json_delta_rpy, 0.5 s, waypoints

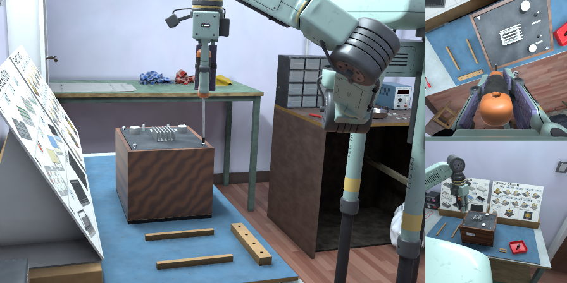R 607 70 305, 0 0 -100, -30 -96 0, 29. Base. Camera 868 1120 441, -25 -94 -24, -97 25 4

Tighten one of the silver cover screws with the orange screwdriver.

{"arm": {"position": {"x": -0.9, "y": -0.7, "z": -1.1}, "rotation": {"roll": 0.1, "pitch": -0.1, "yaw": -62.8}, "grip": 0.00}, "base": {"forward": 0.2, "left": -0.6, "turn_left": 0.0}}
